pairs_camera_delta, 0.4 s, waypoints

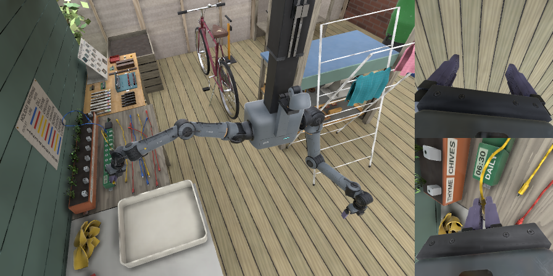R -530 232 1313, -41 71 57, 64 -21 74, 12. L 935 497 1523, 8 67 73, 97 -21 8, 94. Base. Camera 1976, -9 -67 -74

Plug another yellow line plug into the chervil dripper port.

R: position x=-44 y=-61 z=-26 rotation rx=+11.5 ry=-33.4 rz=+1.4 grip=-12 | L: position x=+0 y=+0 z=+0 rotation rx=+0.0 ry=+0.0 rz=+0.0 | base forward=+0 left=+0 turn_left=+0.0
